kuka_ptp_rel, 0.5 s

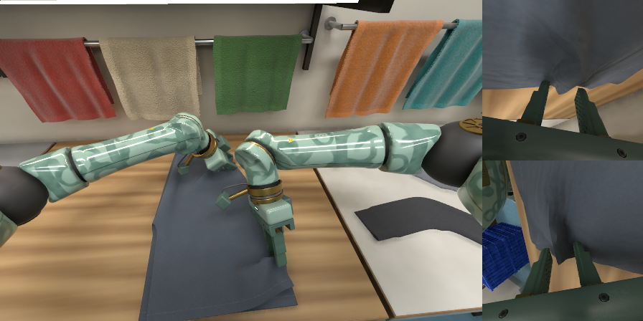R joints 109 17 -103 97 -100 116 -69, 406 -72 29, -54 -19 -82, 78 26 -58, 30. L joints 94 26 -82 85 85 -62 5, 685 33 30, 42 -45 -79, 89 38 25, 35. Torso joints 146. Base. Head 0 42. Camera 244 0 432, 74 0 -67, 0 -100 0

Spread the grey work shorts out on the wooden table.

R: PTP_REL {A1 4.13, A2 -0.80, A3 1.07, A4 -1.62, A5 1.84, A6 3.44, A7 -2.40}
R: GRIP(30.3)
L: PTP_REL {A1 3.00, A2 2.48, A3 0.90, A4 4.29, A5 3.15, A6 -3.71, A7 2.69}
